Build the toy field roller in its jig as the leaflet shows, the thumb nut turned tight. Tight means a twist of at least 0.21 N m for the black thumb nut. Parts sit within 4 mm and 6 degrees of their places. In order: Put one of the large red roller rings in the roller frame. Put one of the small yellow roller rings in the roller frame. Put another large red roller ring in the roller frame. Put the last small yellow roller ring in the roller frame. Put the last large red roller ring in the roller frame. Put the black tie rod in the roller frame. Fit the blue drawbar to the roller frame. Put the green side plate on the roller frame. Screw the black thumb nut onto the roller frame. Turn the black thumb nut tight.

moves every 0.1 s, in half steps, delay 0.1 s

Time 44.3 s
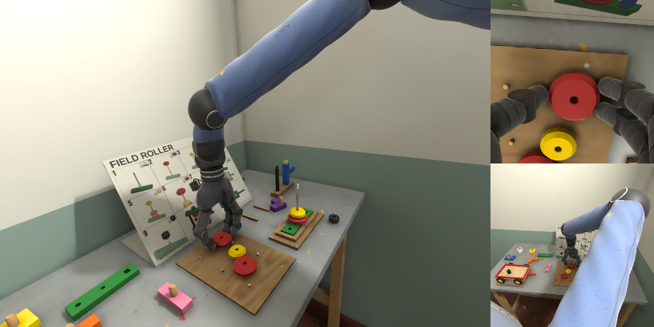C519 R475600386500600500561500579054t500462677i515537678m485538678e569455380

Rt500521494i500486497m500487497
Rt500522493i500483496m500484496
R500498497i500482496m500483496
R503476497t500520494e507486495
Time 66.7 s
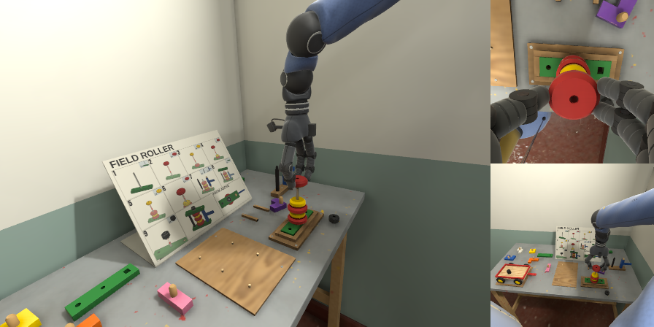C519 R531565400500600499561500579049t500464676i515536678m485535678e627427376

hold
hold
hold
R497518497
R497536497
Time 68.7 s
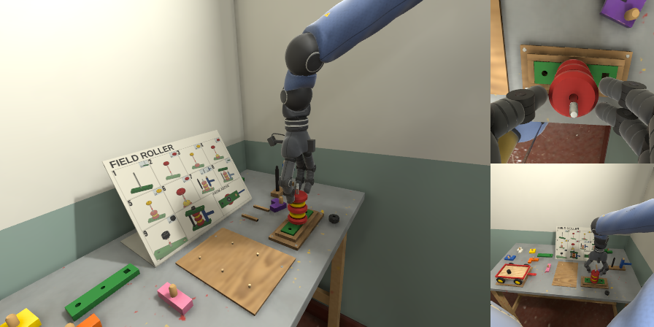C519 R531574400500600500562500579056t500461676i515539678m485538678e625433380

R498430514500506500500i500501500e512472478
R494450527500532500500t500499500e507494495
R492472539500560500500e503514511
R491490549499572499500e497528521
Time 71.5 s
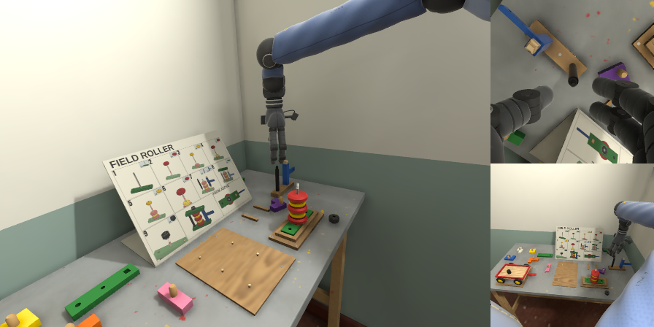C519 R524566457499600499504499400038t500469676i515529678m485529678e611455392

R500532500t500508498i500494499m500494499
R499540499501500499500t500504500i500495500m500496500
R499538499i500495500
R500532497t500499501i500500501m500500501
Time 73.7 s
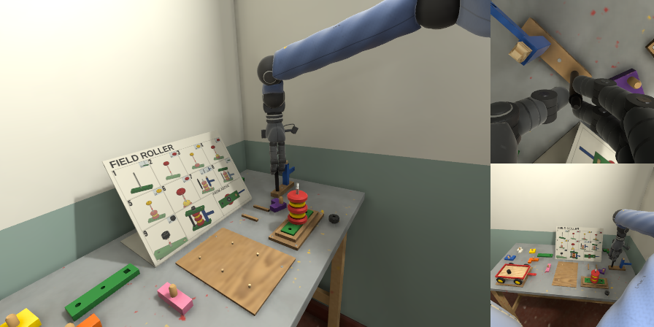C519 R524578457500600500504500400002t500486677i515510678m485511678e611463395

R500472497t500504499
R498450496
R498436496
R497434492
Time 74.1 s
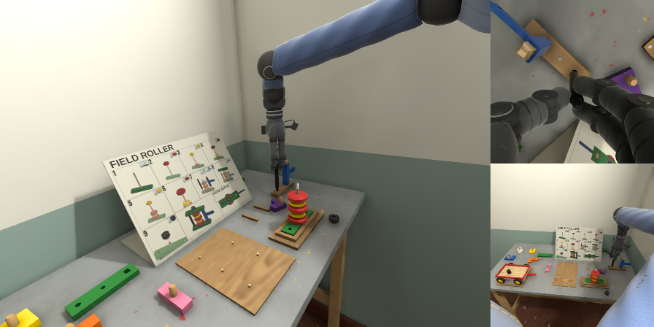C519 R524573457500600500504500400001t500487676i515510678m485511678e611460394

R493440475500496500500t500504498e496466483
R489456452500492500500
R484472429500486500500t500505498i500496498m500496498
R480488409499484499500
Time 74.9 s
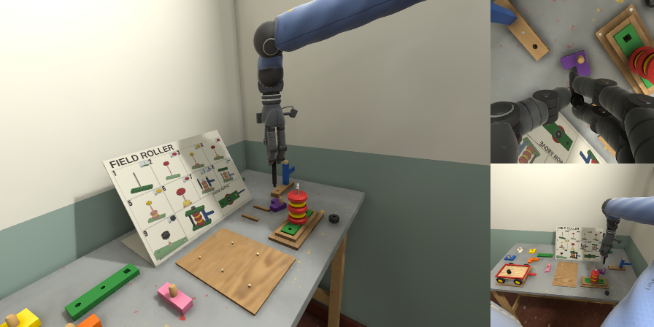C519 R518561431500600501520501402000t500488676i515510678m485511678e617447389

R478498393497478500500
R481500396497478500500
R499504407497486500500
R513510417
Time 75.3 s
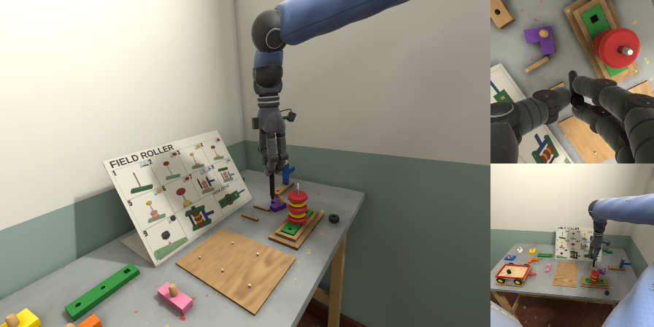C519 R514560409500600501535501406000t500488676i515510678m485511678e618444387

R525520437499498499500e524508506
R529530453e523512507
R520538472e515522513
R508540488e505528515
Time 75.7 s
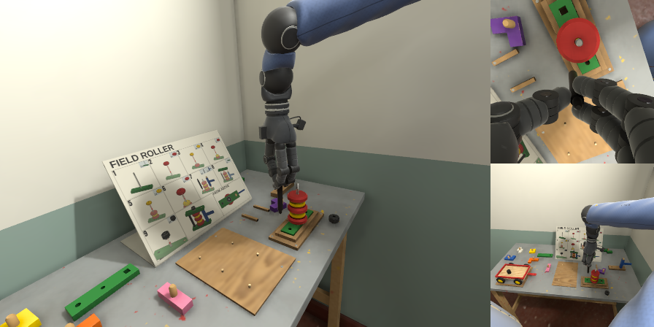C519 R519565395500600501538501407000t500488676i515510678m485511678e622445388

R501526496e501520511
Re503510506
hold
hold
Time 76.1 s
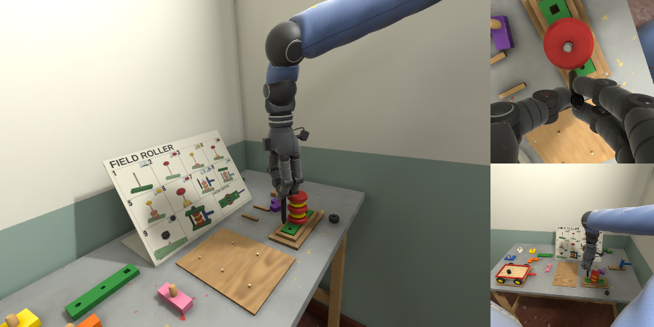C519 R520571393500600500538500407000t500488676i515510678m485511678e623448389

R510502492496508502500
R519508491492516500500
R519512491492516500500
R510514492494510500500
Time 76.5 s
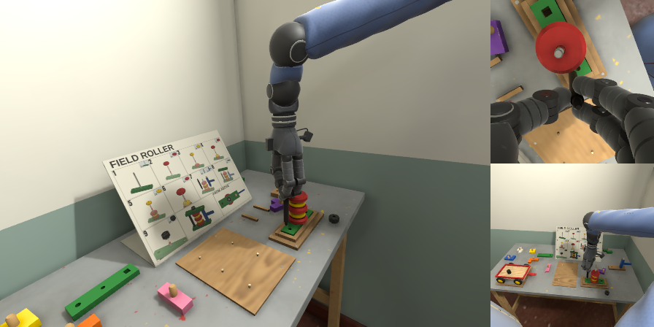C519 R522572392500600497532497405000t500488676i515510678m485511678e626450391

R503514494
R501514496
R500514497
R499514499
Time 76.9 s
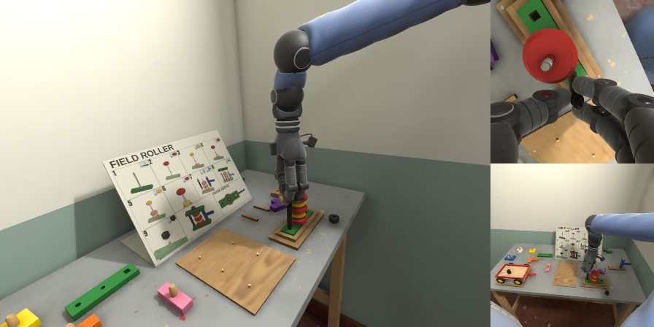C519 R524575391499600495528495404000t500488676i515510678m485511678e628453392

R497508497
hold
hold
hold
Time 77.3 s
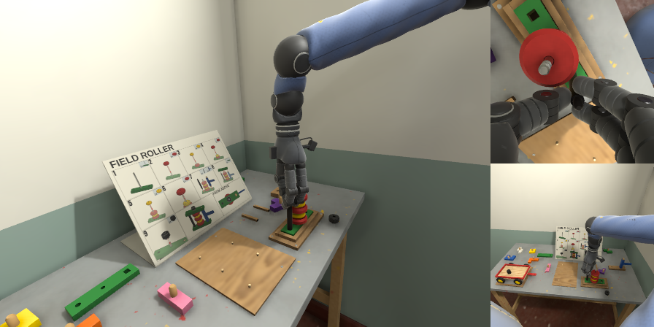C519 R524577391499600495528495404000t500488676i515509678m485510678e627455393

R499498499t500503499i500498499m500498499
Rt500495500i500506500m500505500
Rt500487500i500513500m500512500
Rt500485501i500513500m500512500
R500496497t500488501i500514501m500513501
R500492497i500508500m500508500
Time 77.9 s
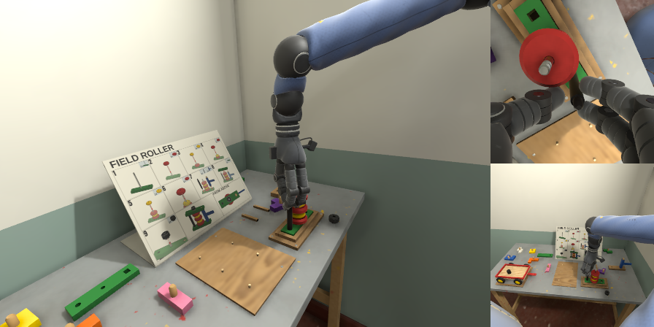C519 R524577391499600495528495404019t500478676i515519677m485519678e627455393

R499468499i500504500e505480491
R499442499e508464483
R500426508
R503428524501496499500
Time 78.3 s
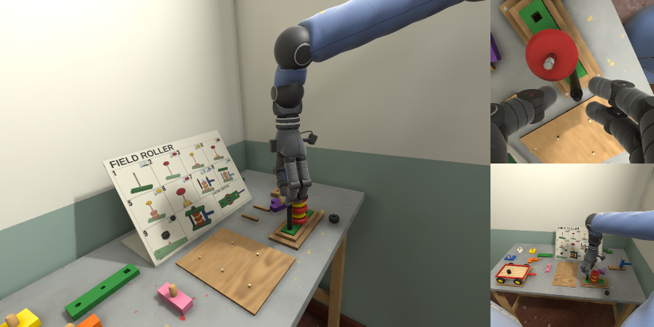C519 R524571392499600495528495404033t500472677i515527678m485527678e628450391

R507452552501488499500
R508478578503480500500
R512496597503478500500e493496499
R513500607503478500500e487498499
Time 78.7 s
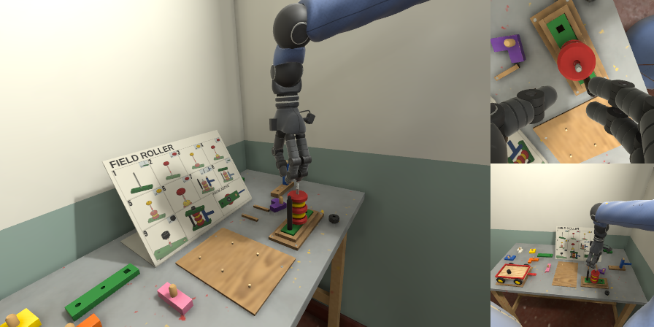C519 R525561403499600496536496407033t500472677i515527678m485527678e630445388

R515502608503476500500e485502502
R515504608504472501500
R515504608506472500500
R515506608506474500500
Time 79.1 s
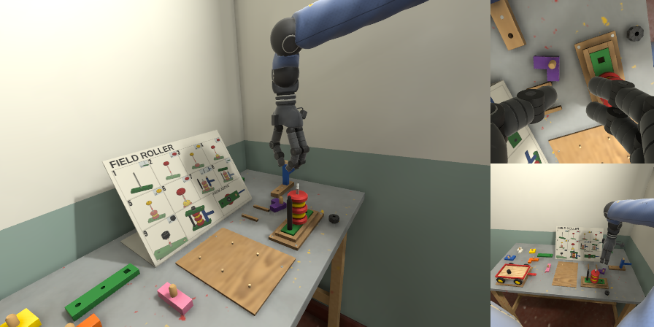C519 R529561427500600496553497415033t500472677i515527678m485527678e627444388

R514508610504474501500
R515508611504474501500e459516506
R515508605506476500500
R513506598506476500500
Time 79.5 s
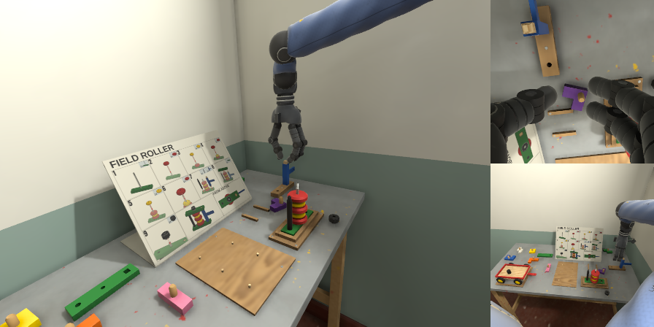C519 R533563451500600497569498427033t500472677i515527678m485527678e619447389

R509506579506480500500e465534514
R508502556506486500500e480538517
R504502528e489530512
hold
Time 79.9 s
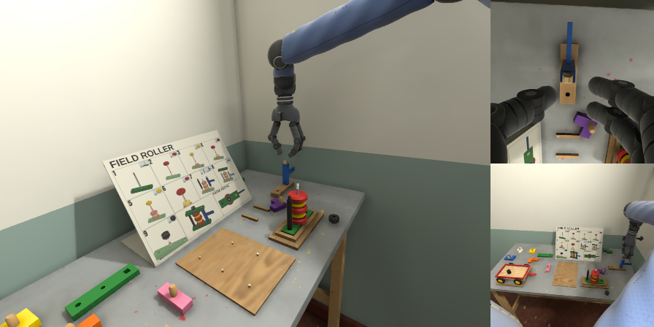C519 R535565469500600500579500438033t500472677i515527678m485527678e612452391

hold
hold
R496516499500500500500
R493536499
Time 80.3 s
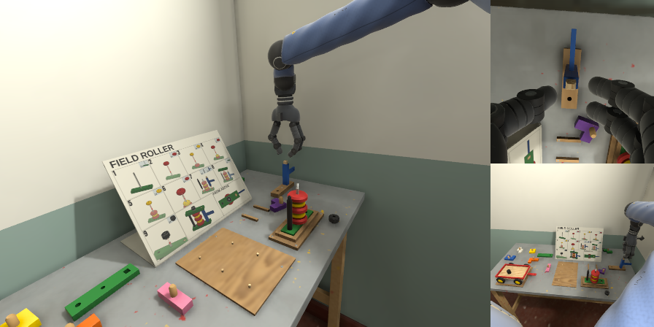C519 R536565470500600501579500439033t500472677i515527678m485527678e612453391

R493544499
R496540499500500500500
R498534496
R498530496
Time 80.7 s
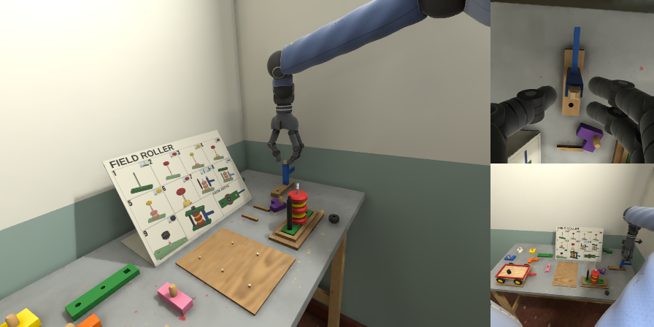C519 R535574470500600500579500439033t500472677i515527678m485527678e611458394

R500516497
hold
hold
hold
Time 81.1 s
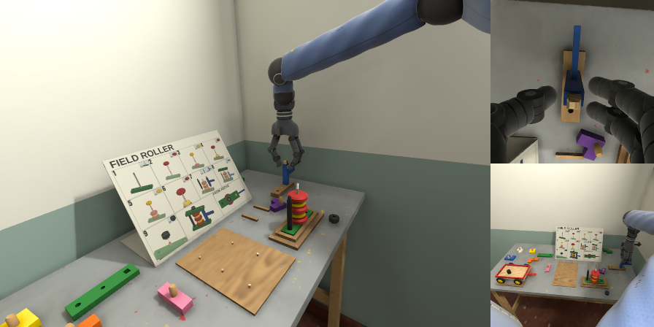C519 R535578470500600500579500439033t500472677i515527678m485527678e612461395

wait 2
Rt500506499i500496500m500496500
hold
Rt500505500i500496500m500496500
Rt500504500i500496500m500496500
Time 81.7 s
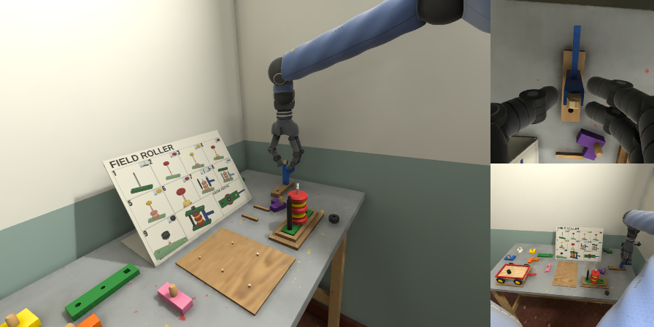C519 R535578470500600500579500439026t500476676i515524678m485525678e612461395

Rt500504500i500496500m500496500
Rt500505500i500496500m500496500
Rt500504500i500496500m500496500
Rt500499500i500501500m500496500
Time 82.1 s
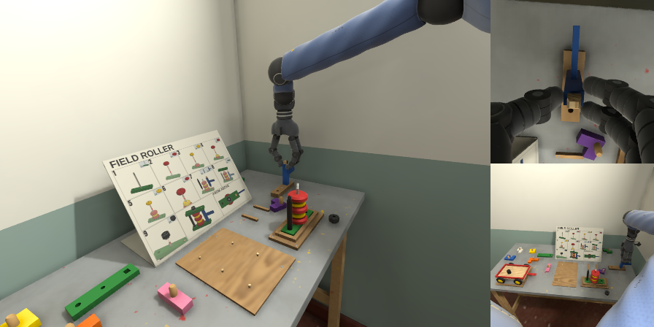C519 R535578470500600500579500439018t500480676i515521678m485520678e612461395

Rt500501500i500499500m500499500
Rt500505498i500497499m500499499
Rt500507498i500496499m500498499
Rt500505498m500498499
R497486497
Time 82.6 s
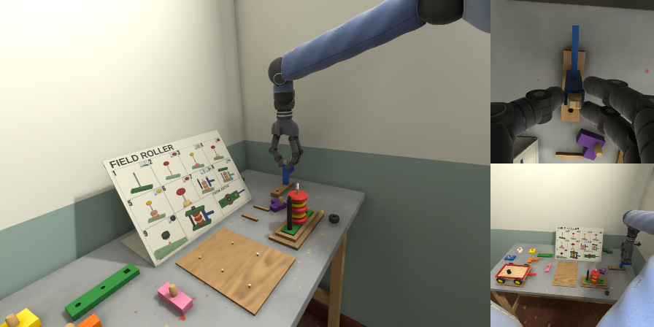C519 R535578470500600500579500439016t500481676i515521678m485519678e612461395

R497462497i500496499
R498440496
R500432494
R501438482
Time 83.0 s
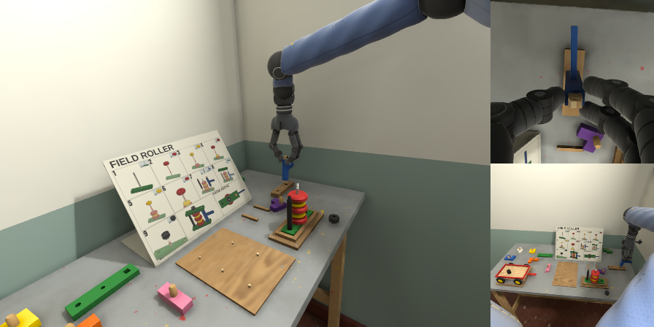C519 R535571470500600500579500439016t500482676i515521678m485519678e612457393

R502448462
R506466437
R507482415e546474491
R508494402i500495498m500497499e553480492
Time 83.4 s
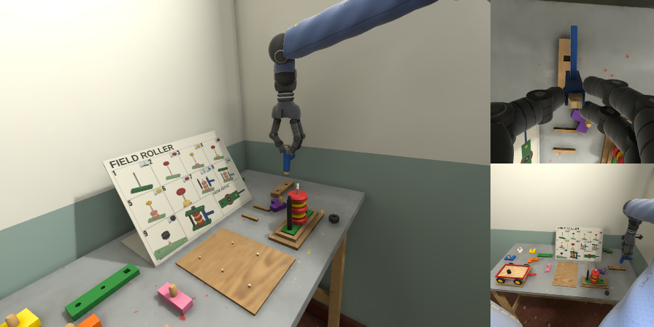C519 R535561463500600501579501439016t500482676i515521678m485519678e618449390

R508496393t500505499i500494498e555484493
R509498392m500496499e551490495
R508498391t500505498m500497499e546490494
R508498393e541494494
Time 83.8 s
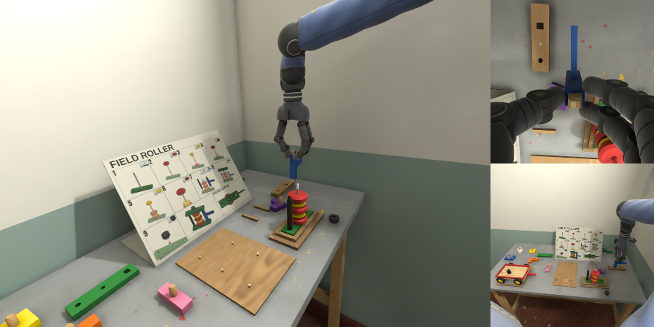C519 R537560441500600501579501439015t500482677i515520678m485518678e631444387

R508498396e538496494
R507508406e530502497
R506524419e520512505
R503540443e510522512
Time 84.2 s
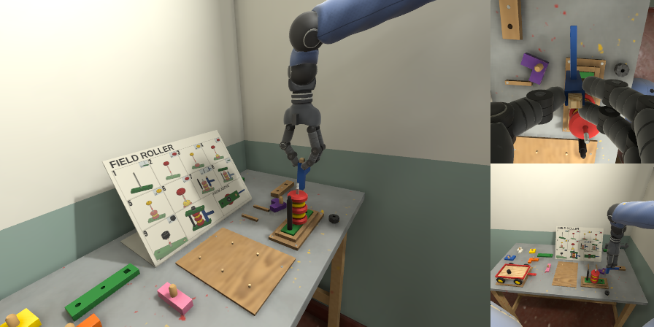C519 R539561419500600501579501439015t500482676i515520678m485518677e639442385

R502548472
R499538489
R498518496
hold
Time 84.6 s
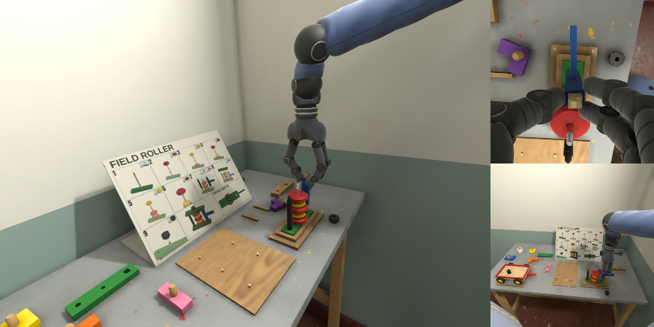C519 R540570411500600500579500439015t500482676i515520678m485518677e640446388

hold
hold
hold
R496508499498506496500
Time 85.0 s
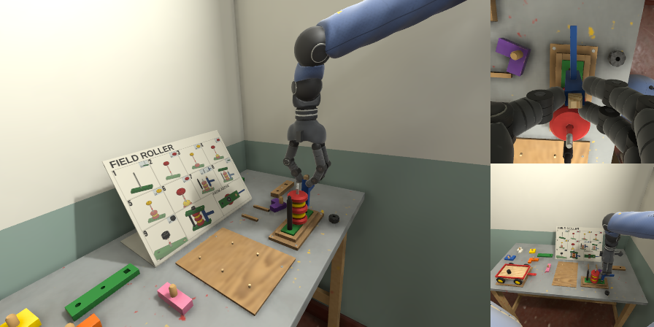C519 R540571411500600500579500439015t500482676i515520678m485518677e640447388

R493516499498512493500
R493520499497508494500
R497518497
R500516497
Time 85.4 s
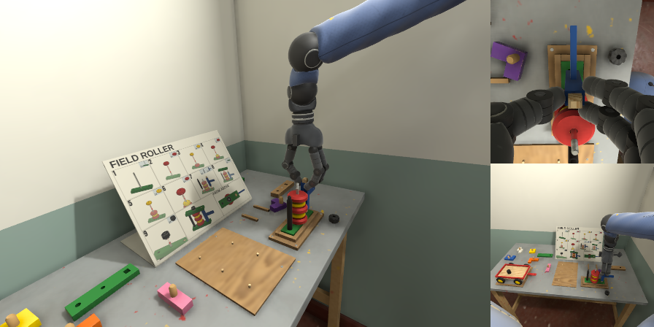C519 R539574411503600498576496435015t500482676i515520678m485518677e636448389

R500512497
R500506497
hold
hold
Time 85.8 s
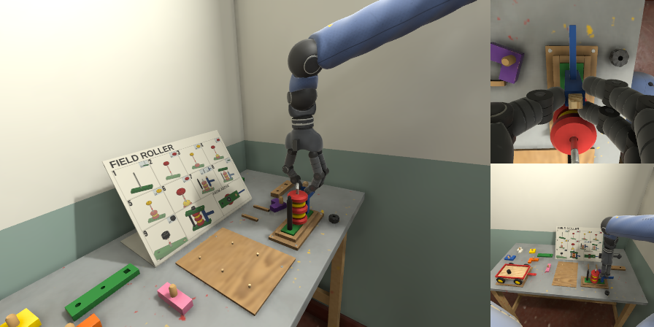C519 R539577411503600498576496435015t500482676i515520678m485518677e636450390

R497500497t500502499i500497499m500499500
R497498497t500499500i500499500m500501500
Rt500499500i500502500m500502500
Rt500497500i500503500m500503500
Rt500496500i500504500m500504500
R500494497t500493500i500505500m500506500
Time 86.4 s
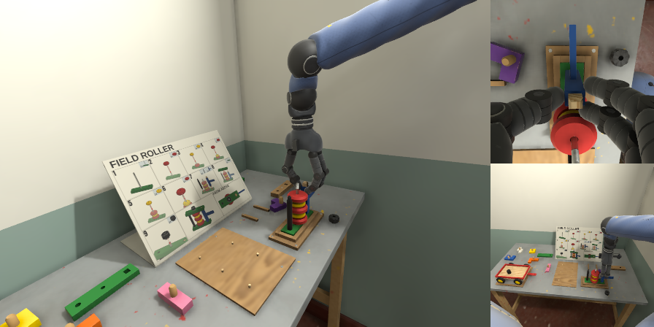C519 R539577411503600498576496435018t500480676i515522678m485519677e636450390

R500476497i500503500
R499456499m500504501
R497438497e503466481
R498430496
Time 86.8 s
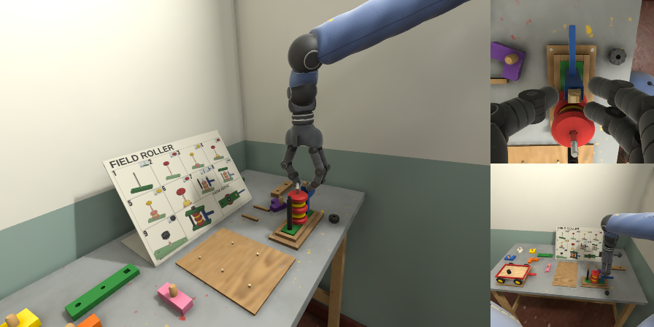C519 R539572411503600498576496435030t500473676i515526678m485525677e637448389

R498426496
R499430499
R499440501
R499456499
